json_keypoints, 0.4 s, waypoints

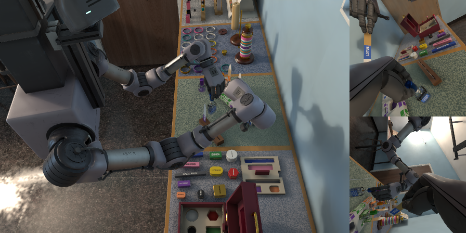R 583 111 290, 31 76 -58, -70 59 40, 0, tips 15 40 124, 21 51 126, 5 52 125, -12 43 56, -28 40 50. L 522 254 133, 1 -7 -100, -31 95 -7, 14, tips 15 -32 125, 22 -62 126, 5 -59 125, -11 -53 122, -30 -55 110. Base. Camera 331 -636 1083, 0 64 -77, 99 -13 -11
{"right": {"points": [546.1, 20.7, 359.1, 590.2, 105.4, 285.7, 576.2, 117.3, 293.7], "thumb": [15.4, 40.5, 124.0], "index": [20.7, 51.2, 125.7], "middle": [5.0, 52.3, 124.7], "ring": [-11.7, 42.5, 56.1], "little": [-27.7, 40.0, 50.4]}, "left": {"points": [520.2, 261.9, 252.5, 516.5, 269.9, 131.6, 527.1, 237.7, 134.0], "thumb": [15.0, -31.6, 124.6], "index": [21.7, -61.8, 126.0], "middle": [5.0, -59.4, 125.2], "ring": [-11.3, -53.5, 121.8], "little": [-29.7, -55.0, 109.6]}, "base": [0.0, 0.0, 0.000]}

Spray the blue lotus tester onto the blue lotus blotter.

{"right": {"points": [545.8, 20.8, 358.9, 589.8, 105.5, 285.5, 575.9, 117.3, 293.6], "thumb": [17.6, 53.8, 119.0], "index": [19.8, 41.7, 121.9], "middle": [5.0, 47.4, 122.4], "ring": [-11.5, 41.8, 55.8], "little": [-27.3, 39.3, 50.9]}, "left": {"points": [518.2, 262.6, 227.4, 515.6, 269.6, 106.5, 525.8, 238.7, 108.9], "thumb": [14.9, -30.4, 124.7], "index": [21.7, -62.7, 126.0], "middle": [5.0, -60.4, 125.2], "ring": [-11.4, -53.4, 121.8], "little": [-30.1, -54.9, 109.6]}, "base": [0.0, 0.1, 0.000]}
